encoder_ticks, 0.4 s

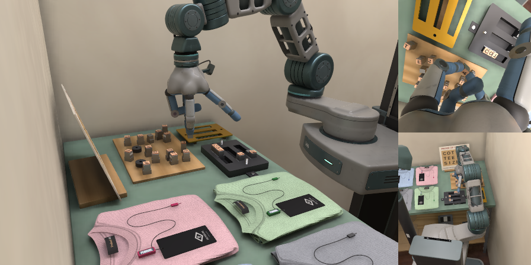R joints 65 -85 32 78 -1 73 -65, 537 0 83, -5 -1 -100, 7 100 -2, 13, tips 0 -16 157, 126 0 136, 0 16 156, 23 0 98. Torso joints 542. Base. Camera 650 702 353, -18 -91 -37, -98 19 2
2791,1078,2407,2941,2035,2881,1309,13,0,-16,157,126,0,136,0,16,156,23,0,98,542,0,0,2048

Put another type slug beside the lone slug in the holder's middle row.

2848,953,2368,3007,2008,2877,851,0,0,-13,156,126,0,136,0,12,155,23,0,98,542,0,0,2048
